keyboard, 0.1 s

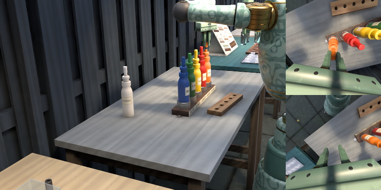R 565 282 1848, 0 100 0, -76 0 -65, 32. L 324 324 1751, 1 100 1, -86 1 -50, 16. Base. Camera 593, -2 32 95, 100 5 0

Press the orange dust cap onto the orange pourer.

L> f5 x16
